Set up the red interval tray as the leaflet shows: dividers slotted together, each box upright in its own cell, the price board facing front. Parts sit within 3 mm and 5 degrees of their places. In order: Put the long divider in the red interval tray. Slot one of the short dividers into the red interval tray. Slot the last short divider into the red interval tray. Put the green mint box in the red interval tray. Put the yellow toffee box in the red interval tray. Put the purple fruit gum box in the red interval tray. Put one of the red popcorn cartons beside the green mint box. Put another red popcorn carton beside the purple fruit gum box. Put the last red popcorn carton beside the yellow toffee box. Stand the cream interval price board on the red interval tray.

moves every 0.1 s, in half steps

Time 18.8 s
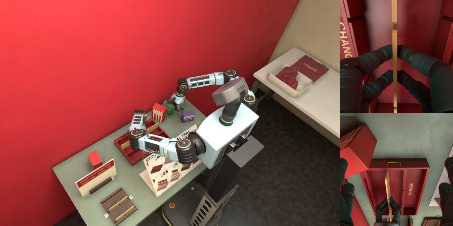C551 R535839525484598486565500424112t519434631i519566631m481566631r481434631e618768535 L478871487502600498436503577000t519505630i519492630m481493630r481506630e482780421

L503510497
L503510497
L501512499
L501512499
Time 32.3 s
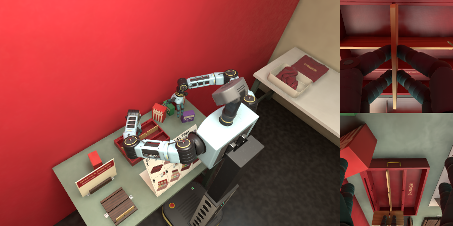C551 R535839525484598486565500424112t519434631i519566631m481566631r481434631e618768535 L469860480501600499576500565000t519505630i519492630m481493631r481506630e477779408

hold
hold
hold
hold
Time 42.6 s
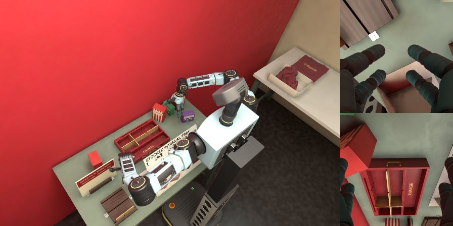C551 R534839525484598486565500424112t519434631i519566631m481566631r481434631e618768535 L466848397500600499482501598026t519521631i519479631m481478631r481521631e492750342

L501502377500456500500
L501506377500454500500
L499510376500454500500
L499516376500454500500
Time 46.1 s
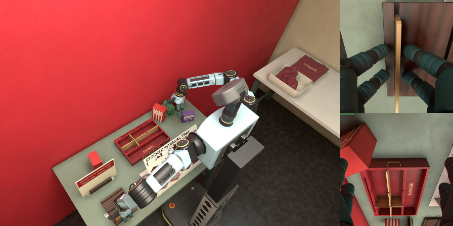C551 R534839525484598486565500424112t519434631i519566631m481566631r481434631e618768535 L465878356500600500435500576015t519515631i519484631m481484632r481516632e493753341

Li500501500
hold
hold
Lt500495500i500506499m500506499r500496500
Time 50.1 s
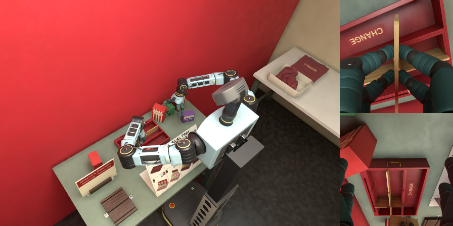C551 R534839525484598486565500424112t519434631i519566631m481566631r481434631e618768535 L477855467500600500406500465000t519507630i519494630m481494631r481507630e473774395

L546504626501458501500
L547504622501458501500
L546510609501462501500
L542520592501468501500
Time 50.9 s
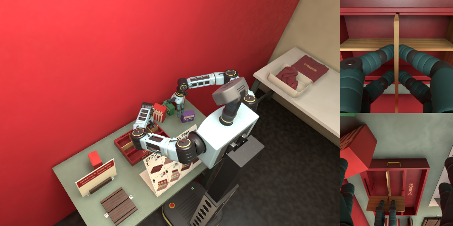C551 R535839526484598486565500424112t519434631i519566631m481566631r481434631e618768535 L489861497501600499424500436000t519507630i519494631m481494631r481507630e485782424

hold
hold
hold
hold
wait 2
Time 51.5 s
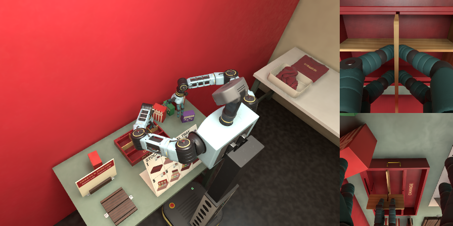C551 R535839525484598486565500424112t519434631i519566631m481566631r481434631e618768535 L488862497500600500423500436000t519507630i519494631m481494631r481507630e485783424

L501498496
hold
L501498496
hold
hold
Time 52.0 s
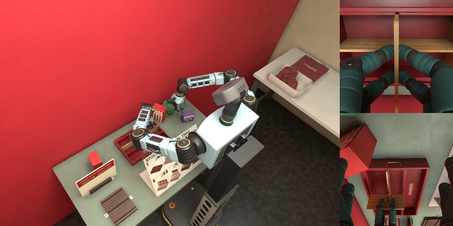C551 R535839525484598486565500424112t519434631i519566631m481566631r481434631e618768535 L488862496500600500423500436000t519507630i519494630m481494631r481507630e485783423

L504508498
L504516498
L504522498t500472481i500540464r500460465
L504522498
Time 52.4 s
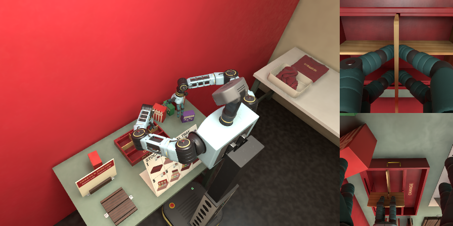C551 R535839525484598486565500424112t519434631i519566631m481566631r481434631e618768535 L489864496500600500423500436000t519507630i519494630m481494631r481507630e485784424

L503518497
L501512496
hold
L498502496
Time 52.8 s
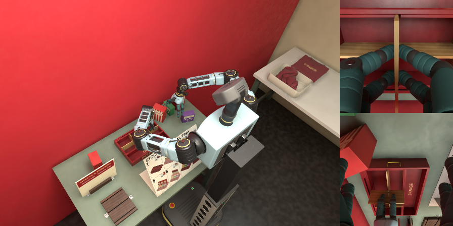C551 R535839525484598486565500424112t519434631i519566631m481566631r481434631e618768535 L489867496500600500423500436000t519507630i519494630m481494631r481507630e486785424

L497502494500496500500
L497502494
L496502493500496500500
hold
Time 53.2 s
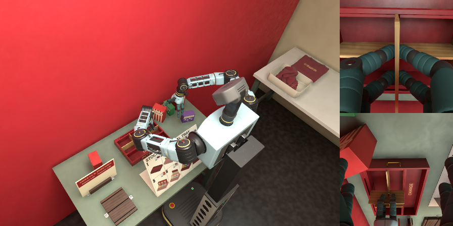C551 R535839526484598486565500424112t519434631i519566631m481566631r481434631e618768535 L488867496500600500425501434000t519507630i519494630m481494631r481507630e486785424

L497500494500502500500
L498502496499508501500
hold
L500502497
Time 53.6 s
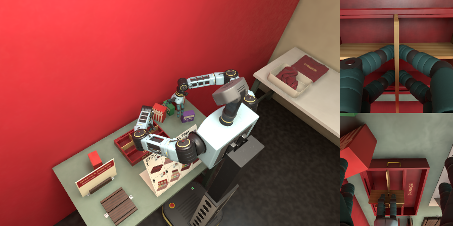C551 R535839525484598486565500424112t519434631i519566631m481566631r481434631e618768535 L488867496500600500423500437000t519506630i519494630m481494631r481507630e486785424

L501502499500500500500
L503504500501496501500
L503506500
hold
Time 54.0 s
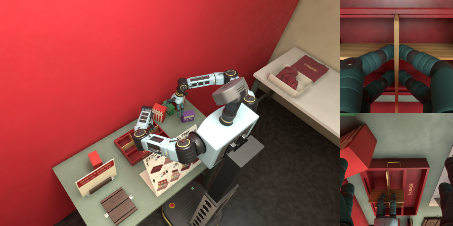C551 R535839525484598486565500424112t519434631i519566631m481566631r481434631e618768535 L488868496500600500424500436000t519507630i519494630m481494631r481507630e487785424

hold
L503498497500500500500
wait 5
L504498498
hold
hold
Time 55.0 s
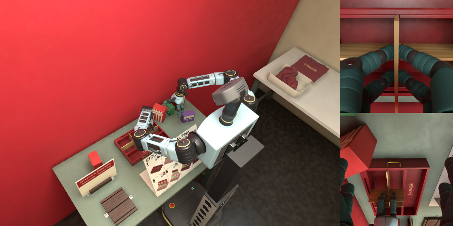C551 R534839525484598486565500424112t519434631i519566631m481566631r481434631e618768535 L489868496500600500423500436000t519507630i519494630m481494631r481507630e487785424

L503498497
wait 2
L503500497
L503504497
L503508497
L503512497
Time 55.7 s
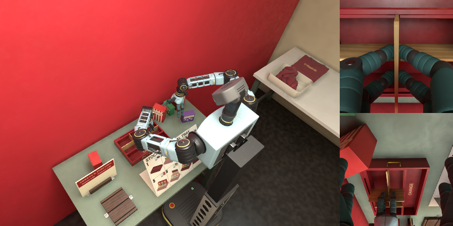C551 R535839525484598486565500424112t519434631i519566631m481566631r481434631e618768535 L489869496500600500423500436000t519507630i519494630m481494631r481507630e487786425

L503514497
L503514497
L503514497
L503514497
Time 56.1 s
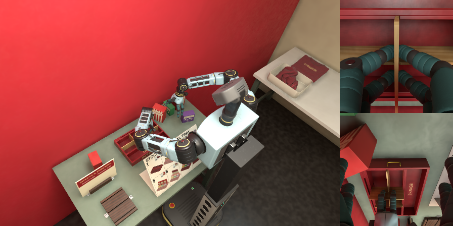C551 R534839525484598486565500424112t519434631i519566631m481566631r481434631e618768535 L488872496500600500423500436000t519507630i519494630m481494631r481507630e488786425

L503512497
L503512497
L503512497
L503514497
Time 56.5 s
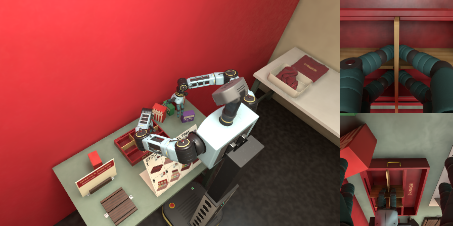C551 R535839525484598486565500424112t519434631i519566631m481566631r481434631e618768535 L488874496500600500423500436000t519507630i519494630m481494631r481507630e489787426

L503512497
L503512497
L503512497
L503514497
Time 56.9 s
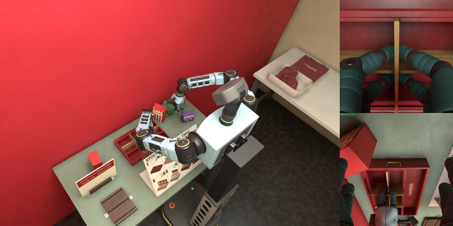C551 R535839525484598486565500424112t519434631i519566631m481566631r481434631e618768535 L488876496500600500423500436000t519507630i519494630m481494631r481507630e490788426

L503514497
L503512497
L503510497t500473482m500540463r500460464
hold
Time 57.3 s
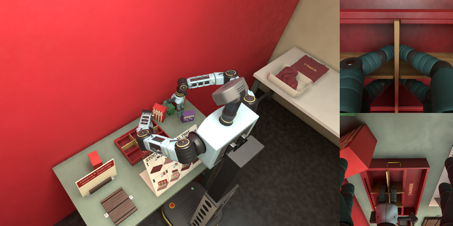C551 R535839525484598486565500424112t519434631i519566631m481566631r481434631e618768535 L488878496500600500423500436000t519507630i519494630m481494630r481507630e491789427

hold
hold
hold
L501498499
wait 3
L501500499t500482490i500528481m500528481r500472481
L503500497t500497499i500505498m500505498r500495498
L503502497t500502500i500498500m500498500r500502500
Lt500503500i500496500m500496500r500503500
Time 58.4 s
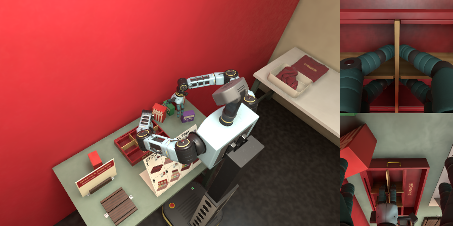C551 R535839525484598486565500424112t519434631i519566631m481566631r481434631e618768535 L489878496500600500424500436000t519509631i519492631m481493631r481509631e491789427

Lt500507500i500492500m500491500r500507500
Lt500513500i500487500m500486500r500513500
Lt500510500i500490500m500489500r500510500
Lt500505500m500494500r500506500
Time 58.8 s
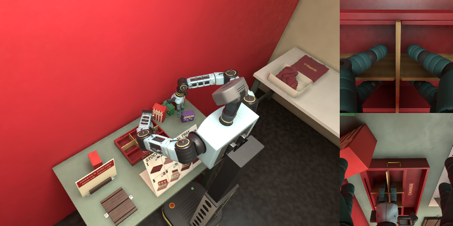C551 R535839525484598486565500424112t519434631i519566631m481566631r481434631e618768535 L489878496500600500424500436023t519520631i519481631m481480631r481520631e491790427

Li500498500
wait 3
L501490499
L503472497
L503446497
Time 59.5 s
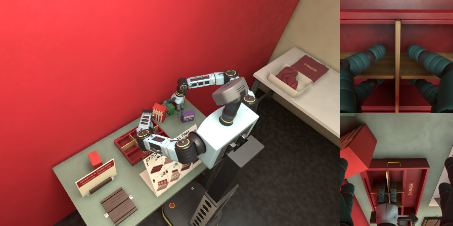C551 R535839525484598486565500424112t519434631i519566631m481566631r481434631e618768535 L489877496500600500424500435024t519520631i519480631m481480631r481521631e490789426

L501414496
L500392497
L500380497
L500384497
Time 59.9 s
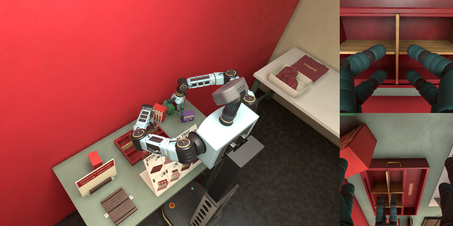C551 R535839525484598486565500424112t519434631i519566631m481566631r481434631e618768535 L489861496500600501424500436024t519520631i519480631m481480631r481521631e484782423

L500404497
L501430499
L501460499
hold
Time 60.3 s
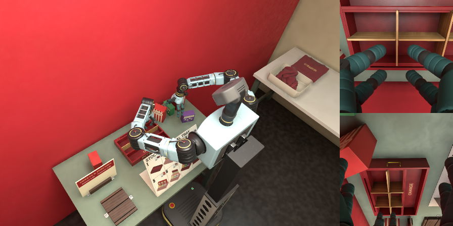C551 R535839525484598486565500424112t519434631i519566631m481566631r481434631e618768535 L489848496500600501424500435024t519520631i519480631m481480631r481521631e481777421

hold
hold
hold
B502505500
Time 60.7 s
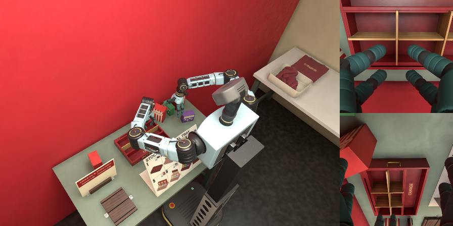C551 R534839525484598486565500424112t519434631i519566631m481566631r481434631e618768535 L489847496500600500424500435024t519520631i519480631m481480631r481521631e481777421

B506517500
B510530500
B514541500
B516549500
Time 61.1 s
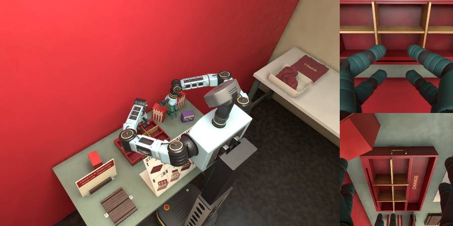C551 R524839521483597485565500424112t519434631i519566631m481566631r481434631e606768530 L478847492500600500424500436024t519520631i519480631m481480631r481521631e469777416

B518554500
B518553500
B516549500
B514542500
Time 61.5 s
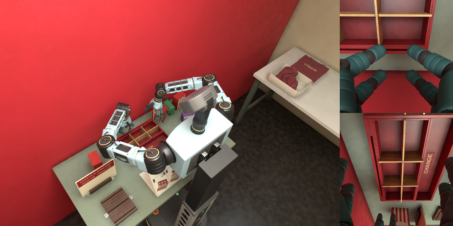C551 R499839511484598486565500424112t519434631i519566631m481566631r481434631e584768521 L454848482500600500424500435024t519520631i519480631m481480631r481521631e447777407

B511531500
B506518500
hold
hold
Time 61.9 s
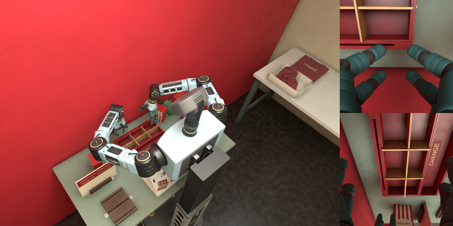C551 R491839508484598486565500424112t519434631i519566631m481566631r481434631e576768518 L445847478500600500424500435024t519520631i519480631m481480631r481521631e438777404

hold
hold
hold
hold
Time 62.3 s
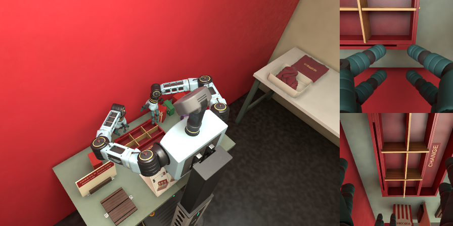C551 R492839508484598486565500424112t519434631i519566631m481566631r481434631e576768518 L446847479500600500424500436024t519520631i519480631m481480631r481521631e438777404

hold
hold
hold
R504502498 L504500498
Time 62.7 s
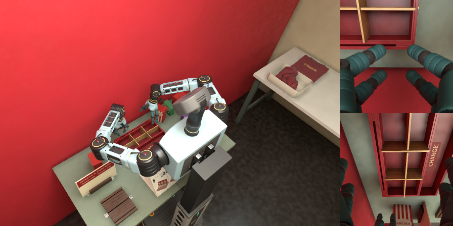C551 R492839508484598486565500424112t519434631i519566631m481566631r481434631e576768518 L446847479500600500424500435024t519520631i519480631m481480631r481521631e438777404

R501512499e496514499 L501512499e502514504
R500530497e496532499 L500530497e502532504
R500548497e496550499 L500548497e503548503
R500562497e494558497 L501562499e504556504
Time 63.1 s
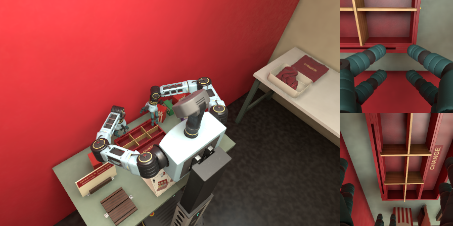C551 R492845508484598486565500424112t519434631i519566631m481566631r481434631e575772518 L446853479500600500424500435024t519520631i519480631m481480631r481521631e438781404

R501562499e496558499 L501562499e504558504
R501556499e496556499 L501556499e503556503
R501550499e497554500 L501550499e503554503
R501548499e497552500 L503548497e500552503
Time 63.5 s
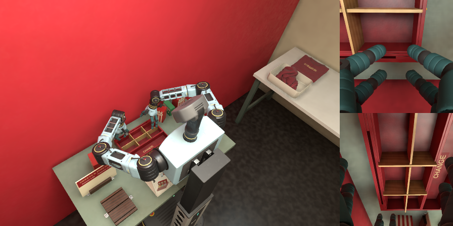C551 R492855508484598486565500424112t519434631i519566631m481566631r481434631e575782518 L446863479500600500424500435024t519520631i519480631m481480631r481521631e438791404

R501540499e499550501 L503540497e499550501
R501524499 L501526499
hold
L500502497
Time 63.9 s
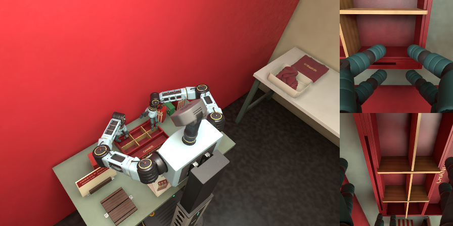C551 R492859508484598486565500424112t519434631i519566631m481566631r481434631e575788518 L446867479500600500424500435024t519520631i519480631m481480631r481521631e438797404

hold
hold
hold
hold
R502484504
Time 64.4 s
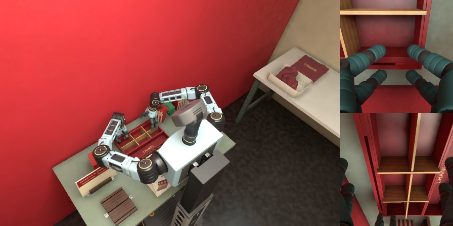C551 R492859508484598486565500424112t519434631i519566631m481566631r481434631e575788518 L446867479500600500424500435024t519520631i519480631m481480631r481521631e438797404

R503466514501500499500
R508452541503502497500
R513448568504502496500
R524454591507502493500
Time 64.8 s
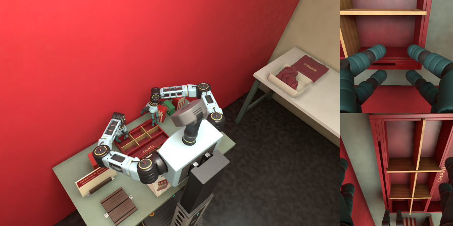C551 R493852516485598487564500423112t519434631i519566631m481566631r481434631e577785519 L446867479500600500424500435024t519520631i519480631m481480631r481521631e438797404

R533464608508504491500
R544476613508504491500
R556484613508504491500
R567490607510504490500
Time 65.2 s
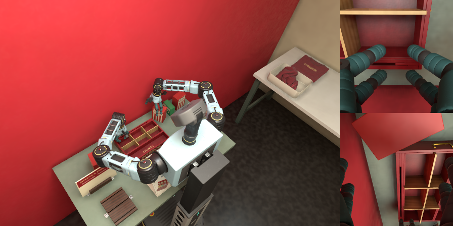C551 R500848535490599492563500422112t519434631i519566631m481566631r481434631e579782519 L446867479500600500424500435024t519520631i519480631m481480631r481521631e438797404

R577496602510504490500
R586500595508504488500
R593506588508506488500
R597512575510504490500
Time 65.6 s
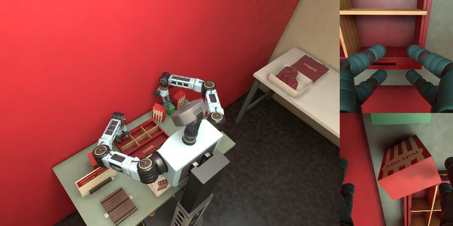C551 R515848552496600496560499420112t519434631i519566631m481566631r481434631e584781520 L446867479500600500424500435024t519520631i519480631m481480631r481521631e438797404

R592518562508504491500
R576524544507502493500
R556528528505502494500
R532522513
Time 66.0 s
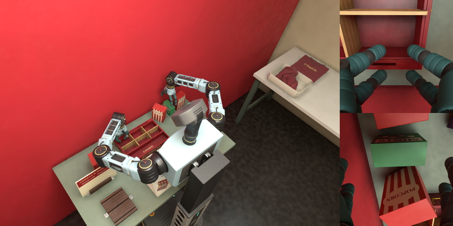C551 R527852559499600500559500419112t519434631i519566631m481566631r481434631e591782520 L446867479500600500424500435024t519520631i519480631m481480631r481521631e438797404

hold
hold
hold
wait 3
R498498496
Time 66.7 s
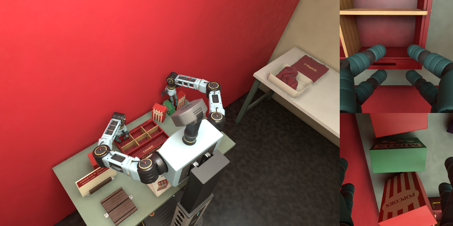C551 R528853560500600500559500419112t519434631i519566631m481566631r481434631e592782519 L446867479500600500424500435024t519520631i519480631m481480631r481521631e438797404

R497496494
hold
hold
hold
hold
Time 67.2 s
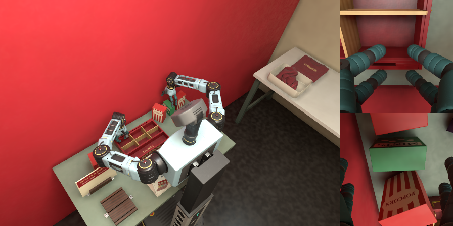C551 R528853560500600500559500419112t519434631i519566631m481566631r481434631e592782519 L446867479500600500424500435024t519520631i519480631m481480631r481521631e438797404

R503516497t500505500i500495500m500495500r500505500
R503534497500498500500
R504558496500496500500t500503500i500497500m500497500r500503500
R504570496500494500500t500503501i500494502m500494502r500506502
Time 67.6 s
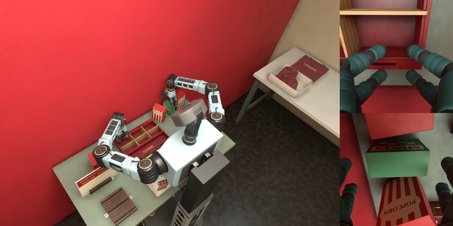C551 R528860560500600500560500420106t519439631i519561631m481561631r481439631e591784519 L446867479500600500424500435024t519520631i519480631m481480631r481521631e438797404

R504568496t500499500i500501500m500501500r500499500
R504554496t500504501i500495501m500495501r500505501
R503534494t500507501i500490502m500490502r500510502
Rt500508501i500488502m500488502r500512502
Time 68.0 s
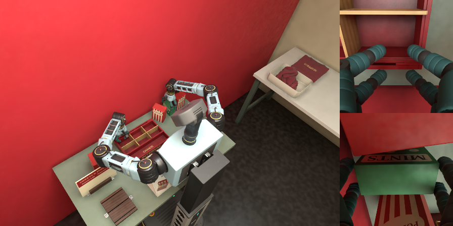C551 R528869559500600500562500421095t519444632i519555633m481555633r481445633e589788519 L446867479500600500424500435024t519520631i519480631m481480631r481521631e438797404

Rt500506501i500490502m500490502r500510502
Rt500494498i500508497m500507497r500493497
Rt500492498i500510497m500509497r500491497
Rt500492498i500510497m500510497r500491497
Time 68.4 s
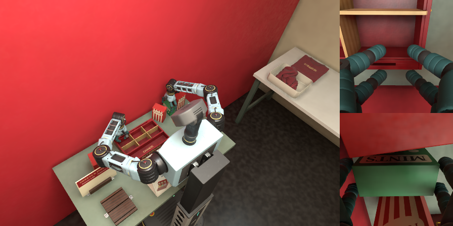C551 R528869559500600500561500421104t519440631i519560631m481559631r481440631e589788519 L446867479500600500424500435024t519520631i519480631m481480631r481521631e438797404

Rt500503500i500498499m500498499r500497499
hold
hold
Rt500505500i500495500m500494500r500501500
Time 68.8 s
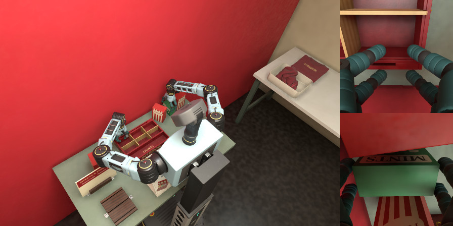C551 R528869559500600500561500421097t519443631i519557631m481556631r481438631e589788519 L446867479500600500424500435024t519520631i519480631m481480631r481521631e438797404

Rt500504500i500495500m500495500
Rt500504500i500495500m500494500
Rt500501500i500499500m500499500r500502500
Rt500504501i500494501m500494501r500507502
Rt500508501i500489502m500488502r500513503
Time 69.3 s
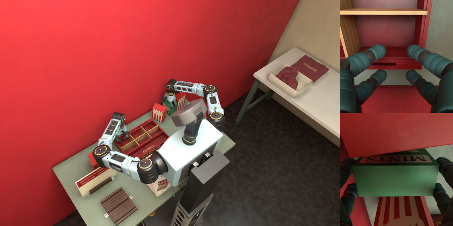C551 R528869559500600500561500421091t519446631i519553631m481553631r481443631e589788519 L446867479500600500424500435024t519520631i519480631m481480631r481521631e438797404

Rt500509502i500487502m500486502r500513503
R500484497t500509501m500488501
R500462497500498500500t500509501i500489501
R498434496e510470504
